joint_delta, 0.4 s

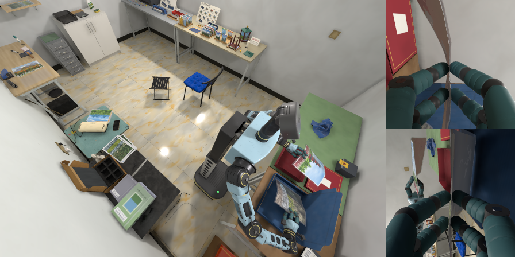R joints 50 28 -71 52 -38 66 -107, 521 -46 164, -7 95 -32, 2 -32 -95, 0, tips 18 -7 132, 19 9 133, -19 7 133, -19 -9 132. L joints -43 18 17 117 -7 12 -149, 427 371 216, 100 0 -3, 3 0 100, 0, tips 19 6 133, 19 -9 132, -19 -9 132, -19 5 132. Torso joints 829. Base. Camera -18 -513 1224, -31 41 -86, 75 66 4

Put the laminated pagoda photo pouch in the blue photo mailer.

R507491470455456493495500t500529482i500460470m500459469r500540471 Lt500472482i500538473m500538473r500464472 B500500500
